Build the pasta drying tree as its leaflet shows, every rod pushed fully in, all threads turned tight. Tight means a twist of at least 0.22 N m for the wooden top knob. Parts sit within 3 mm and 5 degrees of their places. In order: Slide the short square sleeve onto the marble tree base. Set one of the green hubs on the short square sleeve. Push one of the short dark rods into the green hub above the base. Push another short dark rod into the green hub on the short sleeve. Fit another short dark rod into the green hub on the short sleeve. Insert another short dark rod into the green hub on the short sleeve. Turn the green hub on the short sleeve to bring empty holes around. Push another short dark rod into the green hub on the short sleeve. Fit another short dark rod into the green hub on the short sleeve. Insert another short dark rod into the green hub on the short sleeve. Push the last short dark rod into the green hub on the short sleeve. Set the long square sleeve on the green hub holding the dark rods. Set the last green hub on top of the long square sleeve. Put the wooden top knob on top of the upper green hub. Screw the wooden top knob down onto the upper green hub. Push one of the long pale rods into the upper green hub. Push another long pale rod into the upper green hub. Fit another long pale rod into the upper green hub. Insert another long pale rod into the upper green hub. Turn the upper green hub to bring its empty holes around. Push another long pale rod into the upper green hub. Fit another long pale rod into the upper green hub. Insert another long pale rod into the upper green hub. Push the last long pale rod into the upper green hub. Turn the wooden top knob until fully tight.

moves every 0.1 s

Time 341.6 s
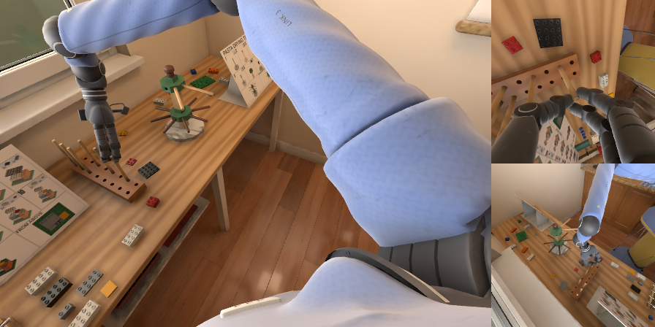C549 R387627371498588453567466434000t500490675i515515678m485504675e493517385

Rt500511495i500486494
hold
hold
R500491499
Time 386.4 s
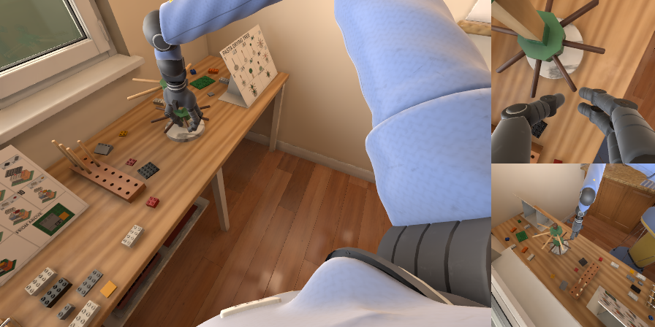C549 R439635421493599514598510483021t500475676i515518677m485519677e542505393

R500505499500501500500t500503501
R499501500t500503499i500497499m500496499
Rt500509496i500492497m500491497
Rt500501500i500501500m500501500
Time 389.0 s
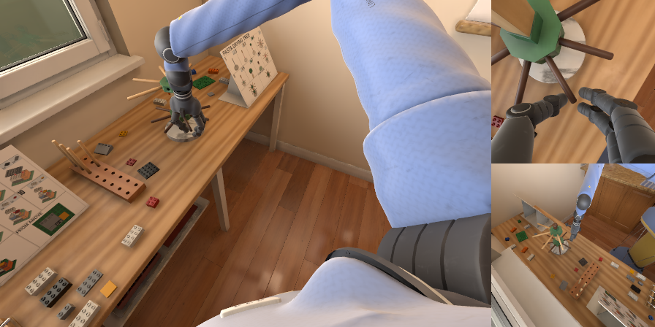C549 R441644424492599514599510492017t500479676i515519678m485519678e543511395

R504498502500495500500
R505498502500495500500
R504498501500496500500
R502499500
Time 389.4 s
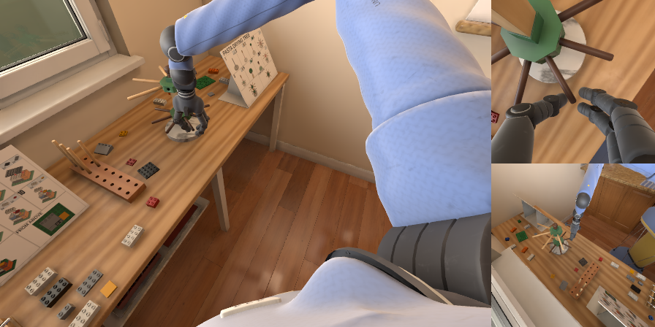C549 R443644426491599513600510499018t500479676i515519678m485519678e546510395

R501499500500499500500
R501498500500498500500
hold
R499499499501500500500
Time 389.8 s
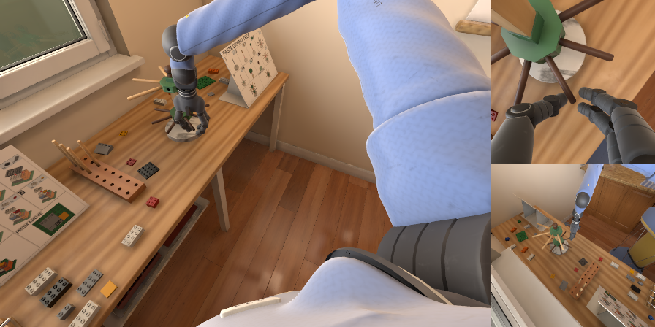C549 R443644426490599513600510501018t500479676i515519678m485519678e547510395

R497499497501503500500
R495499496500504500500
R495498495500505500500
R495498496500505500500
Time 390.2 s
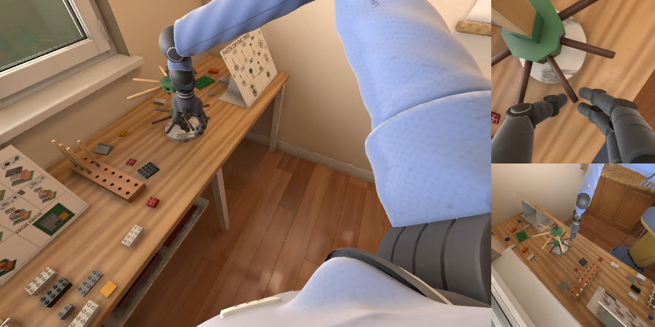C549 R442644425491599514599510495018t500479676i515519678m485519678e545511395

R494498496500505500500
R494499496500505500500e490502500
R496499497
R498498498500501500500
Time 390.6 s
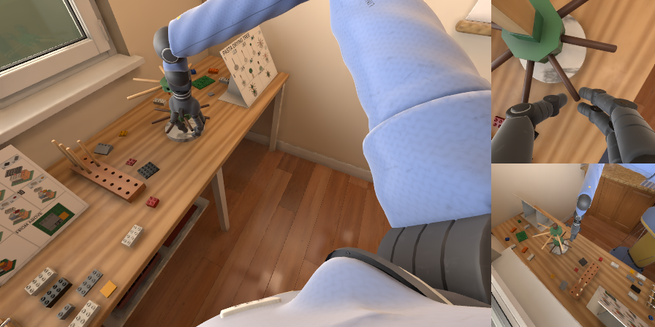C549 R440644424492599514599510489018t500479676i515519678m485519678e542511395

R501498499500499500500
R503499500500497500500
R502499500
R501498500
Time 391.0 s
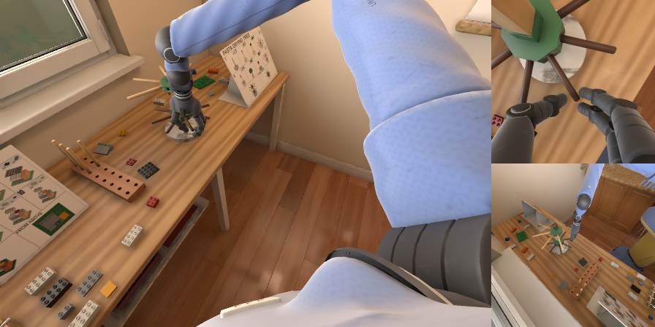C549 R441644424491599514599510492018t500479676i515519678m485519678e543510395

hold
hold
hold
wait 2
R500491497
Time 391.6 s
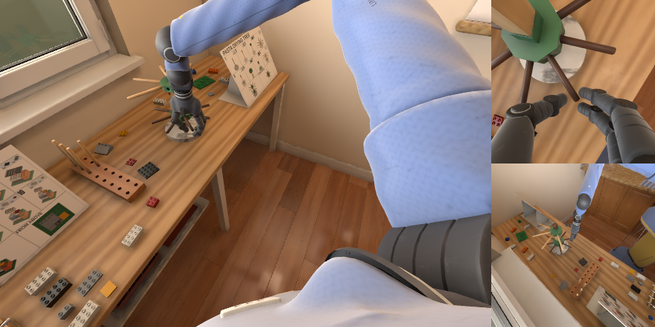C549 R441644424491599514599510492018t500479676i515519678m485519678e543510395

R500482495
R498472492500502500500
R493467489498505501500
R478466488495512504500
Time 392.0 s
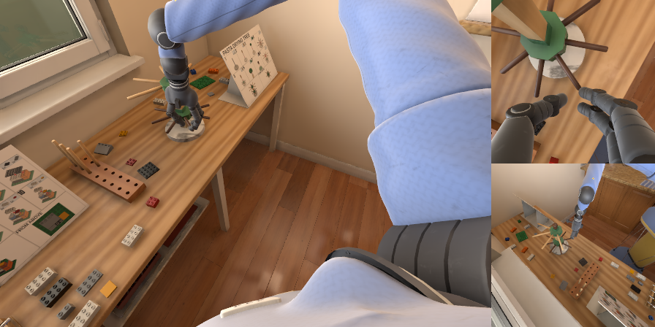C549 R438632421490599512598512485018t500479676i515519678m485519678e545505393

R462467486492518507500e487498499
R455470484490521507500e481502500
R452471483489522507500e479507501
R452474483488523507500e478512502
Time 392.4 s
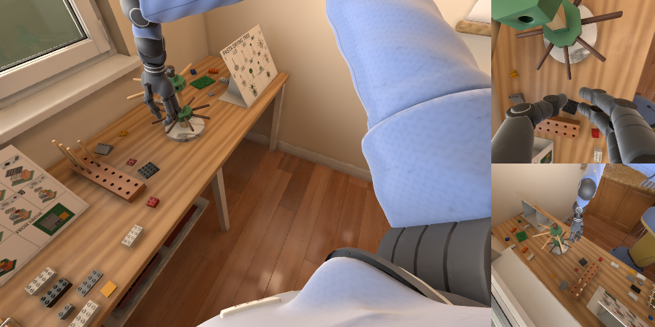C549 R421621415483599503589516457018t500479676i515519678m485519678e538505393

R451475483487524506500e478514502
R450477482487524506500e473514501
R450480482486523505500
R450483482486523504500
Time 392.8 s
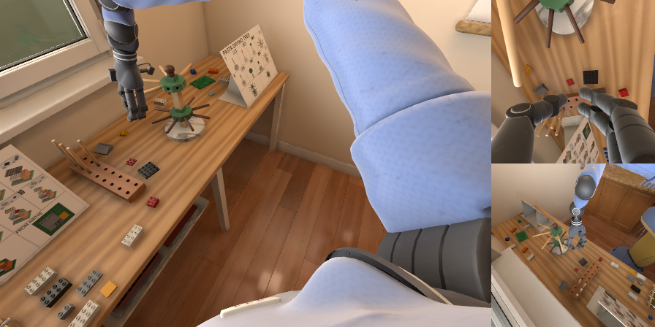C549 R397610407473596489563509422018t500479676i515519678m485519678e527510393

R450487482485523503500
R449489482484523503500
R450492482484523502500
R451495482484522501500
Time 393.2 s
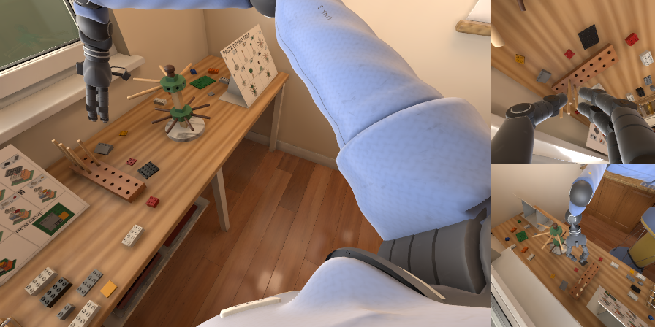C549 R378606400466592479536491407018t500479676i515519678m485519678e513519392

R451497482484522501500
R453500483484521500500
R458505485485518500500e470525493
R469514488489513500500e476526494
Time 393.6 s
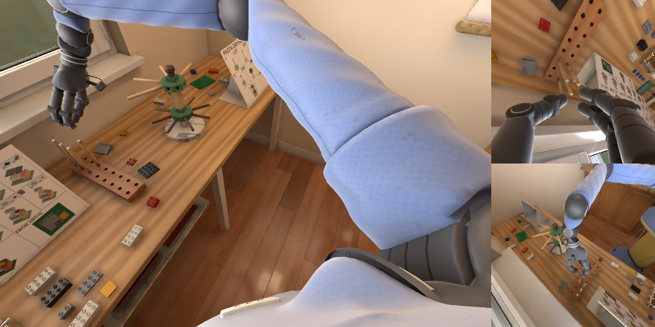C549 R357606393459585468506467406018t500479676i515519678m485519678e498530389

R480520492493508500500e485525497
R490521495496504501500e491522498
R497517498499502501500
R500511499
